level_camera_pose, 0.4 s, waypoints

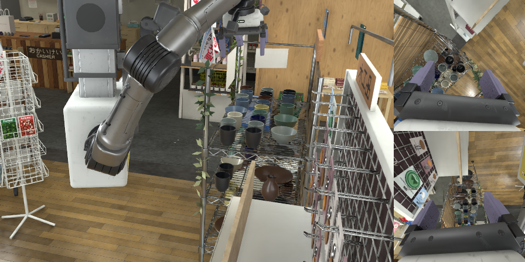R 130 199 1121, 11 98 16, -99 9 14, 94. L 224 252 1610, 17 94 -28, -94 8 -33, 94. Base. Camera 1986, 1 37 93, 100 -3 0
R533550530511598516401509514094 L556563653517594472406508467094 B500500500

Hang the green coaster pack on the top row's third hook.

R555558528528593521405525516037
